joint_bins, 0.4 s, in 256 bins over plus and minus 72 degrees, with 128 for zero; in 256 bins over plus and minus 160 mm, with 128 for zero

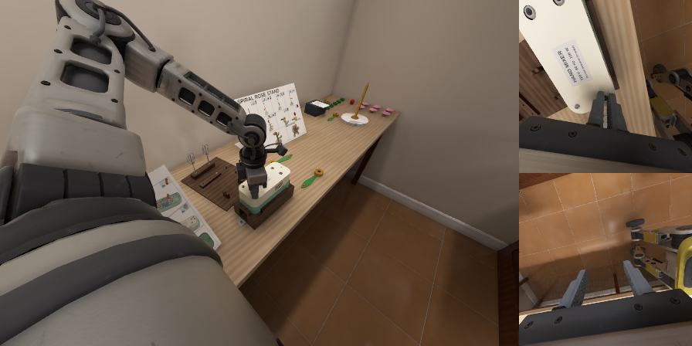R joints 103 56 -76 125 -70 106 -17, 328 -201 345, 0 0 -100, -100 0 0, 60. L joints -42 119 17 124 -86 55 -165, 337 320 150, 0 0 -100, -53 -85 0, 7. Torso joints 470. Base. Head 45 42. Camera 99 59 550, 52 53 -67, 71 -71 0

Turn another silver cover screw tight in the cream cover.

128 128 128 128 128 128 128 139 128 128 128 128 128 128 128 41 128 128 128 128 128 128
